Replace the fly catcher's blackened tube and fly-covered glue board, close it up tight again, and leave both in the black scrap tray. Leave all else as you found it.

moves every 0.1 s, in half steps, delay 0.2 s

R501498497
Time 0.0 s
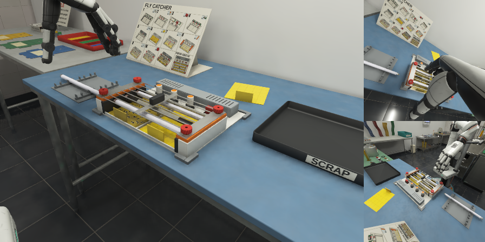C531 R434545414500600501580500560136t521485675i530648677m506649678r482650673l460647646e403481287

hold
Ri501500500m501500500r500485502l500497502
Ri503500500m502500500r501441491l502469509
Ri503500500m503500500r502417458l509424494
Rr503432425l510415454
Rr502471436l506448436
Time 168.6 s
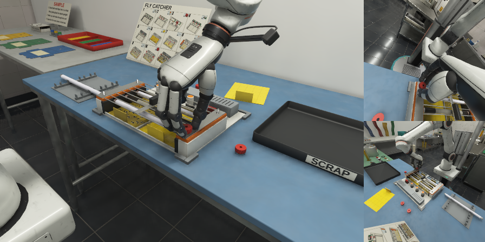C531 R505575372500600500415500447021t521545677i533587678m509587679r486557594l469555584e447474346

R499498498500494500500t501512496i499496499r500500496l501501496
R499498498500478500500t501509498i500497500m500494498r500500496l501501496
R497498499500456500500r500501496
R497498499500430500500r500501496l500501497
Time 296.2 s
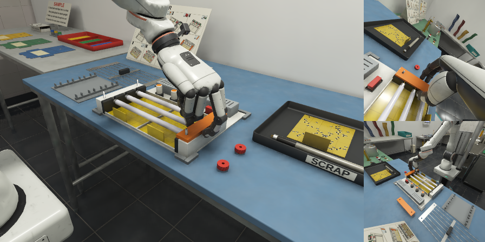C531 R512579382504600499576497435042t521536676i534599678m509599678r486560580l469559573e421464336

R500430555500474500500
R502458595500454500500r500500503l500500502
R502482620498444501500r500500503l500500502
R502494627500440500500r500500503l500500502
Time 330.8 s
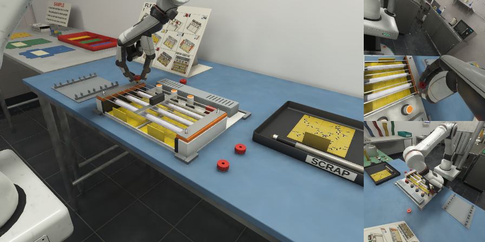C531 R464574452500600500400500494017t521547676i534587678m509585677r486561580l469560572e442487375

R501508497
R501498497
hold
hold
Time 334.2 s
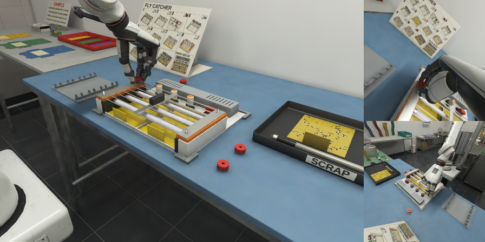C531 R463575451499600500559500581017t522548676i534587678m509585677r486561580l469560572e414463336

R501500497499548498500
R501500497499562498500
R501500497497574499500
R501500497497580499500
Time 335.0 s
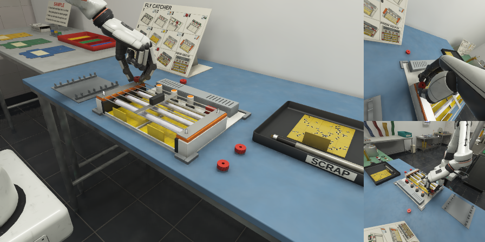C531 R463575452500600501600500498017t522547676i534586678m509584677r486561580l469560572e413467352

R502498499498590501500
R502498499498592501500
R502500499498596501500t502517495m500496498
R502500499499596503500
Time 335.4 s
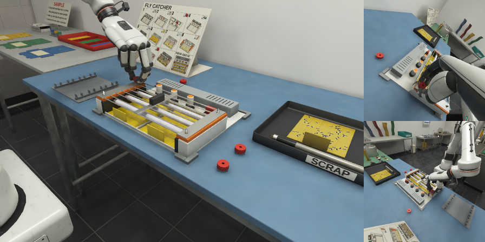C531 R463575452500600501576500435017t521546676i534586678m509584677r486561580l469560572e416476370

R502500499499596503500
R502500499499598503500
R502500499501596502500
R503500496502592504500
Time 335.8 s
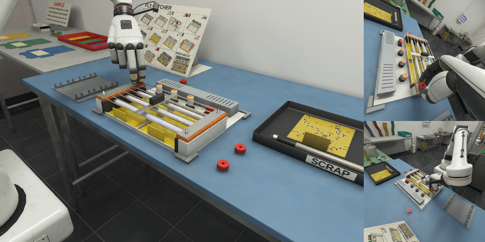C531 R463575452501600500513500401017t520547676i534586678m509585677r486561580l469560572e424489385

R503498496502582504500
R501498497502562504500
R501498497502540504500
R501498497502518504500
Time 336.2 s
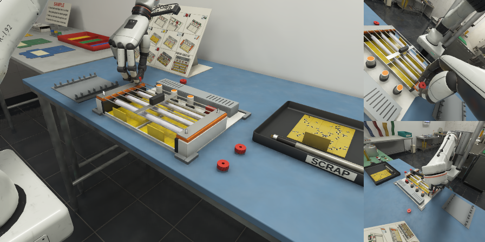C531 R463575452501600500449500414017t520547676i534586678m509585677r486561580l469560572e435498389

hold
R499498498503500501500t504516495
hold
hold
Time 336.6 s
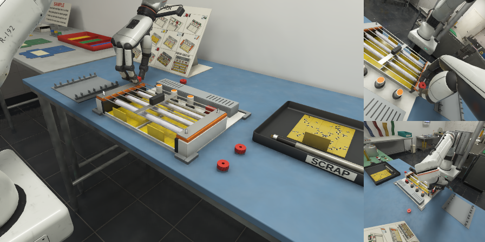C531 R463575452500600500438500421017t520547676i534586678m509585677r486561580l469560572e437498388

R501498497t503512497i498492498m500497499
Rt501504499i499497499m500499500
Rt500499500i500501500m500501500
R501500497500498500500t500499500m500501500
R501498497500482500500t500498500i500501500m500502500
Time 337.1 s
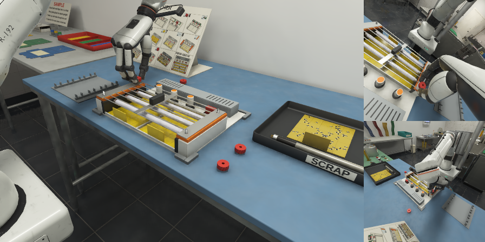C531 R463575452500600500439500421018t521546676i534587678m509585677r486561580l469560572e437498388

R501496497500462500500t500498500i500502500m500503500
R501494497500436500500t500494500i500506500m500507500r500499502l500499502
R501494497500414500500i500506500m500509500r500500505l499500504
R498492496500404500500r500498505l500498505
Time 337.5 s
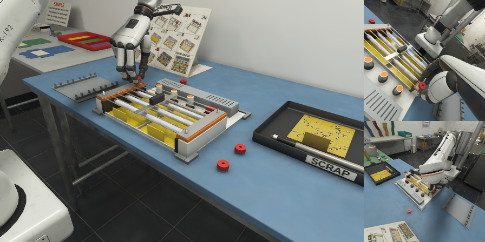C531 R463575452500600501456500410024t520544676i534589678m509588677r486561580l469560572e436498389

R498492496499404498500t501498500m500502500r500497509l502497508
R498494496499402498500l502496505
R498496496499400498500r500499507l501499503
R501496497501402497500r500500503l500500503
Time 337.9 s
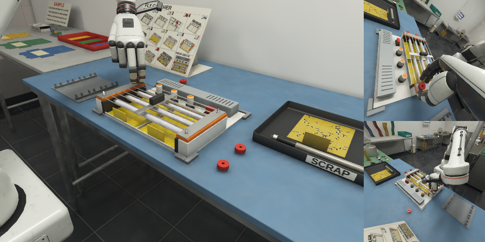C531 R463574452499600501526501403035t521539676i534594678m509596677r486558589l469557580e426490386

R501496497501402497500r500500502
R498496496502400499500r500500501
R498496496502402499500l501499501
R498496496502404499500
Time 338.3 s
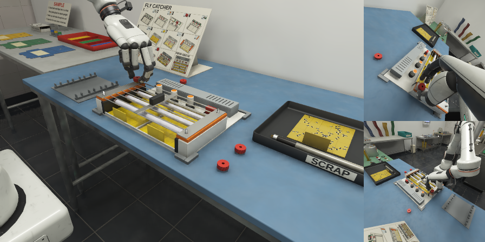C531 R463574452499600499585501448035t521538676i534594678m509595677r486557593l469556584e417477372

R498498496503404501500
R497498495503402501500
R499496494503408501500
R500496496505418502500
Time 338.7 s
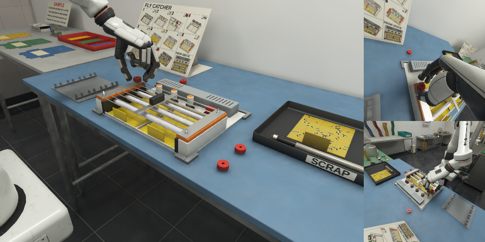C531 R463574452499600498598501519035t521538676i534594678m509595677r486557594l470555585e414467352

R501496497505432502500
R501496497504446503500
R501496497504456503500
R501496497503464501500
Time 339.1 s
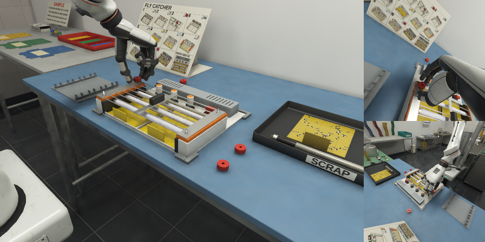C531 R463574451500600498571501571035t521538676i534594678m509595677r486557594l470555585e413463339

R501496497503468501500
R502498499504470503500
R502498499504472503500
R502498499501472502500
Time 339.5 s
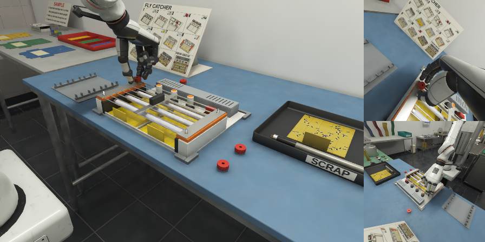C531 R463574451501600498549501587035t521538676i534594678m509595677r486557594l470555585e414463336

R501498497501472502500
R501498497501472502500
R502498499501470502500
R502498499502464504500
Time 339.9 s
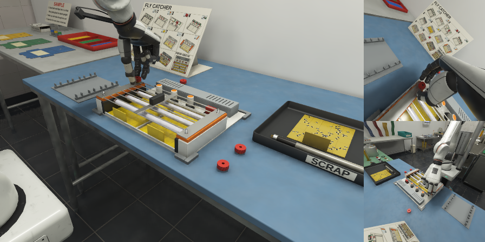C531 R463574451501600499528501596035t521538676i534594678m509595677r486557594l470555585e415463337

R502498499502460504500
R502496499502452504500
R499498498501446502500
R502498499501438502500
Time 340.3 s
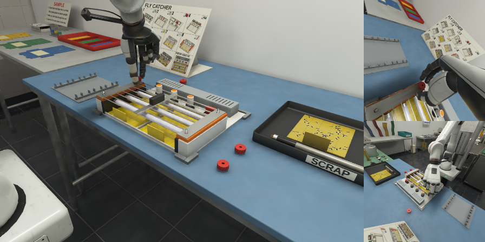C531 R463574451501600499500501600035t521538676i534594678m509595677r486557594l470555585e418464339

R502498499500430504500
R504500498500420504500
R502500499499412503500
R502502499497410504500
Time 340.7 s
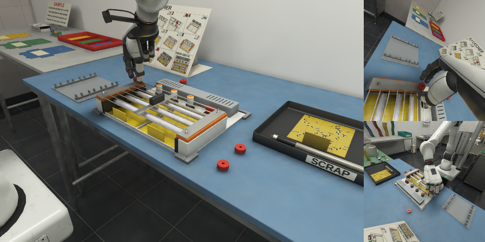C531 R463573452502600500451500587035t521538676i534594678m509595677r486557594l470555585e426467347

R501504497497408504500
R501506497495410503500
R502504499495418503500
R502504499495438503500
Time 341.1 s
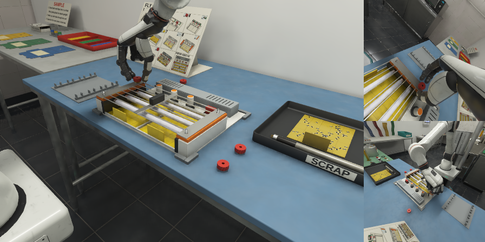C531 R463574452501600502407500536035t521538676i534594678m509595677r486557594l470555585e437476362

R500504500496460500500
R499502498496480500500
hold
hold
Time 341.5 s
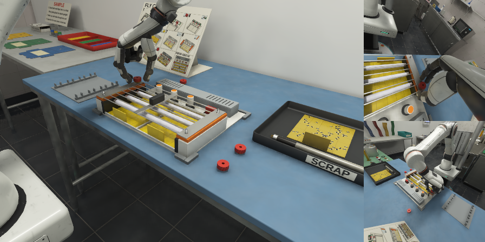C531 R463575452500600502400501494035t521538676i534594678m509595677r486557594l470555585e441486373

hold
Rt500501501i500497500m500499501
Rt500507501i500495500m500493501
Rt500510500i500495500m500489500
Rt500506500i500494500m500494500
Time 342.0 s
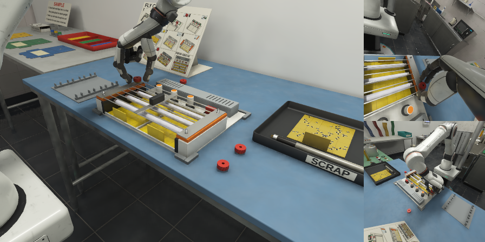C531 R463575452500600500400500494035t521538677i534594678m509595678r486557594l470555585e442487375

Rt500501500i500494500m500496500
Rt500505498i500499499m500499499l500500499
Rt501510497i499498499m500496498r500500496l500501497
Rt501512497l501501496
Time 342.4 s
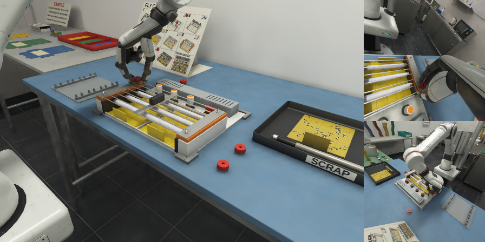C531 R463575452500600500400500494021t521544677i534587679m509586679r486557594l470555585e442487375

Rt501510497i499497499m500496498r500500496l501501496
R498496496500514500500t501510497i499496498m500495498r500500496l501501496
R498498496500534500500r500500496
R498496496502554499500t501512497i499495499r500501496l500501497
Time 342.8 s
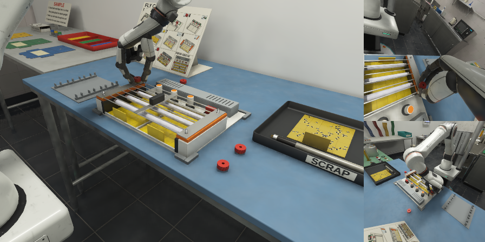C531 R463575452500600500400500495019t521546676i533587678m509586678r486557589l470556580e442487375

R498498496502572499500t503514497m500494498r500501496l500501497
R500498496502582499500t506515496i499494498m500493497r500501496l500501497
R498498496503586501500r499501496l500501497
R497498495504584500500t504514496l500501497
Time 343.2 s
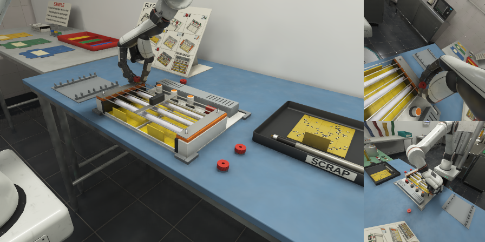C531 R464575452501600499408501538018t520547676i533587678m509586678r486558584l470558576e439480367

R497498495504582498500m499494498r499502498l500501498
R497498495504580498500
R495498496504574498500
R496498497503566496500r500502499
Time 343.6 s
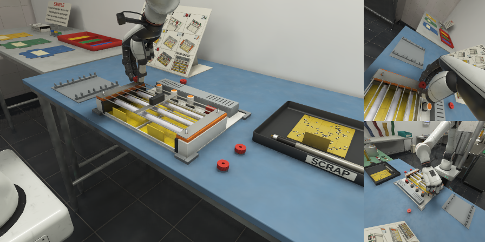C531 R464575452500600499448501586018t519547676i534587677m509585677r486559580l469559573e431470353

R496498497501560497500
R496498497501550497500
R498498496501546497500
R498498496501540497500
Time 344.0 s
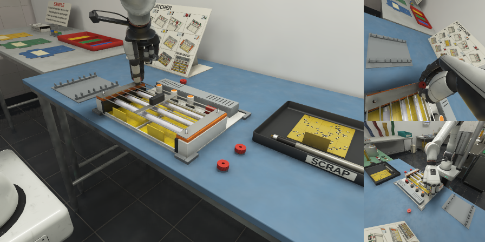C531 R463575451499600499494501600018t521547676i533587677m508585678r486561580l469559572e421465343

R498498496501534497500
R499498498501530497500
R497498499501528497500
R499498498499526498500
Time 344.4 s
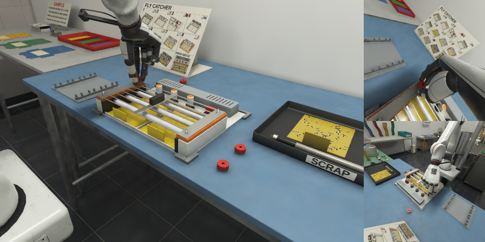C531 R463575451500600499523501597017t522548676i534588677m508585678r486561580l469559572e417464338

R499498498500524500500
R499498498500524500500
R499498498499524498500
R499498498499526498500
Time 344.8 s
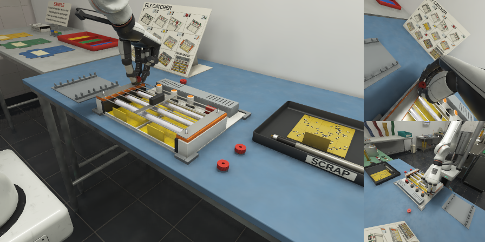C531 R463575451499600500541501591017t522548676i534588677m508585678r486561580l469559572e415463337

R499498498501526497500
R499498498501528497500
R499498498499532498500
R500498500499540498500
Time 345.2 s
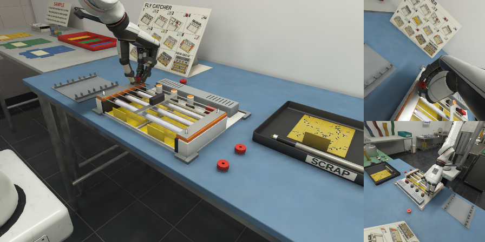C531 R463575451500600500558500581017t522548676i534588677m508585678r486561580l469559572e414463337

R500498500499548498500t501513496i499492498
R500498500499560498500
R502498499499574498500
R503498501499582498500
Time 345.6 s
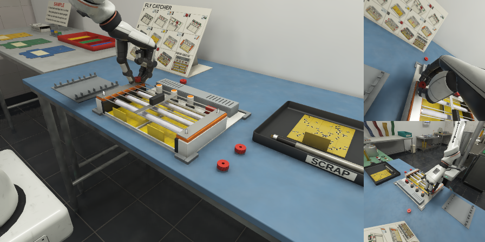C531 R463575451499600500581501558017t522548676i534587678m508585677r486561580l469559572e413463339

R503498501499584498500
R503498501497586499500
R502498499497590499500
R502498499497590499500t502515496i499495499
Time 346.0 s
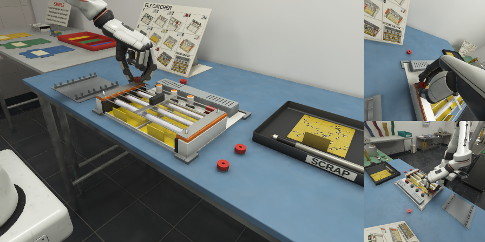C531 R463575452499600501600501500018t521546676i534586677m508584677r486561580l469559572e413467351

R503498501497592499500
R504498500498594501500
R504498498498598501500
R504498498498598501500
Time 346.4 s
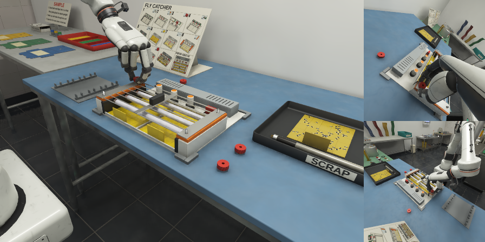C531 R463575452500600501577500437018t520546676i534586678m508584677r486561580l469559572e416476370

R504498498499596503500
R504498498499596503500
R504498498501596502500
R504498498501594502500
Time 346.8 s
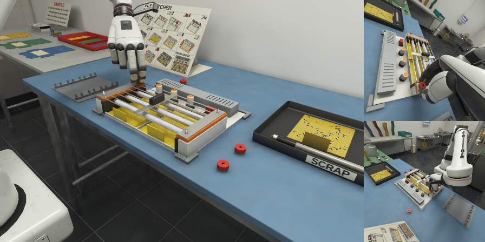C531 R463575452501600500514500401018t520547676i534586678m508584678r486561580l469559572e424489385

R503500496502588504500
R503498496502566504500
R503498496502540504500
R501498497501522502500
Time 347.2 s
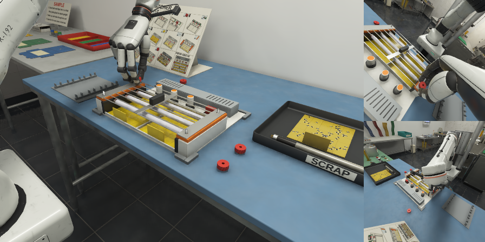C531 R463575452501600500449500414017t520547676i534587678m508585678r486561580l469559572e435498389

hold
hold
R503498496503498501500t503511497m500495498
Rt501504499i500498499m500498499
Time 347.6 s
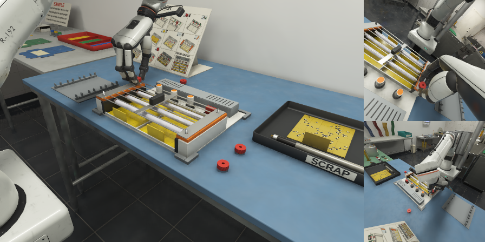C531 R463575452500600499438500422017t520547676i534587678m508585678r486561580l469559572e438499388

Rt500499500i500501500m500501500
R501498497500498500500t500499500i500501500m500501500
R500496496500484500500t500498500i500502500m500502500
R500496496500464500500t500498500i500502500m500502500
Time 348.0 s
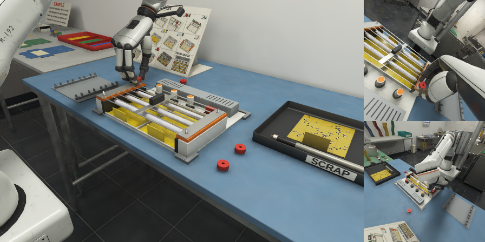C531 R463575452500600500439500421020t520546676i534588678m508586678r486561580l469559572e437498388

R499494498501436502500t500495500i500505500m500506500r500499501l500499501
R499494498500414500500t501494500i500505500m500509500r500496504l501498505
R498492496499404498500m501507500r500497509l500498504
R498492496499402498500m501503500l501498507
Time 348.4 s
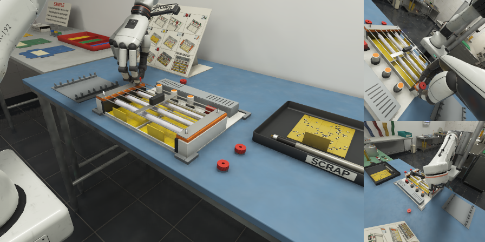C531 R463575452499600501471501404028t520542676i534592678m508591678r486560580l469559573e434497389

R499494498499402498500m500499500r500500505
R498496496499400498500m500499500r500500503l500500504
R498496496500402500500r500500503l501500502
R498496496500402500500r500500503l501499503
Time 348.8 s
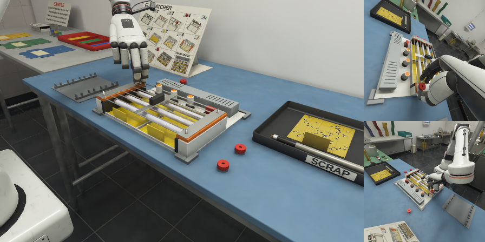C531 R463574452499600500544501410035t521538676i534594678m509595678r486558589l469556581e423487383

R498498496502400499500r500500503l501500502
R498498496502402499500l500500502
R498496496502404499500
R496496497502402499500
